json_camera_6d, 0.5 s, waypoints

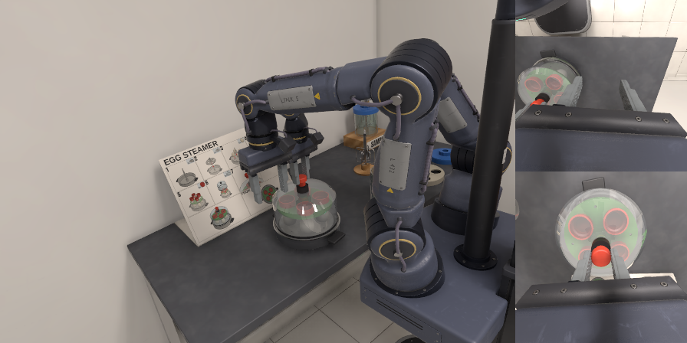R 127 17 1043, 15 88 44, -77 39 -51, 30. L 32 48 835, 15 88 45, -85 34 -39, 61. Camera 688, -15 -88 -44
{"right": {"position": [0.127, 0.017, 1.043], "rotation": [0.623, 0.263, -0.737, -0.768, 0.386, -0.511], "gripper": 0.030}, "left": {"position": [0.032, 0.048, 0.835], "rotation": [0.501, 0.320, -0.804, -0.852, 0.344, -0.394], "gripper": 0.061}}

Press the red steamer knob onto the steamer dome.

{"right": {"position": [0.129, 0.026, 1.047], "rotation": [0.623, 0.265, -0.736, -0.768, 0.385, -0.512], "gripper": 0.000}, "left": {"position": [0.032, 0.048, 0.835], "rotation": [0.501, 0.320, -0.804, -0.852, 0.344, -0.394], "gripper": 0.061}}
